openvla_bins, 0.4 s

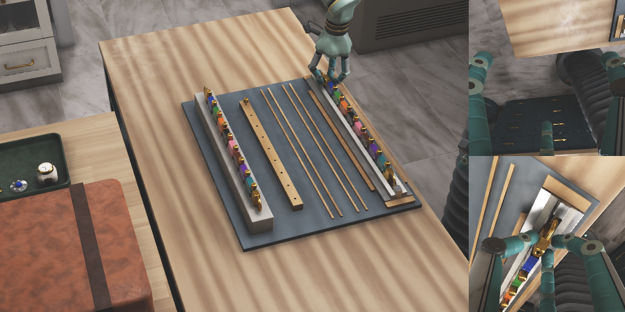R 251 -208 1999, -5 75 66, 96 -16 25, 18, tips 0 -22 147, 11 9 145, -13 9 145. L 479 58 1349, 2 74 67, -64 -51 58, 142, tips 0 82 147, 71 -41 147, -71 -41 147. Base. Camera 2136, -2 -74 -67

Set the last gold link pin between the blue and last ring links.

128 121 122 128 128 128 45 128 128 127 132 130 129 125 129 129 128 128 128 128 128 128 255 128 128 128 128 128 128 128 128 128 128 128 128
